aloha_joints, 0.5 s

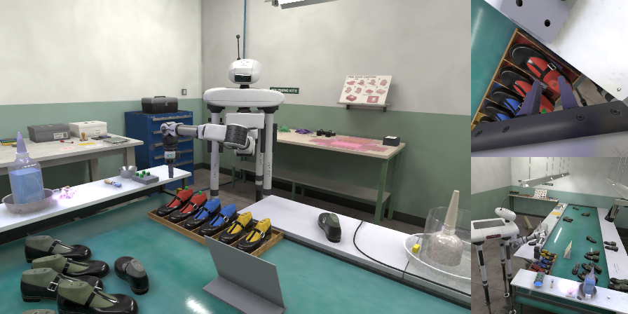R joints 7 108 82 122 70 88 -45, 366 -372 889, 0 0 -100, -100 -8 0, 30. Torso joints 521. Base. Camera 1774 -180 1326, -97 8 -24, 8 100 2
[0.126, 1.884, 1.424, 2.136, 1.228, 1.527, -0.785, 0.27, 0.521, 0.000, 0.000, 0.000]

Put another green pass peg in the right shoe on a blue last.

[0.453, 1.910, 1.481, 1.761, 1.224, 1.590, -0.742, 0.27, 0.521, 0.000, 0.000, 0.000]
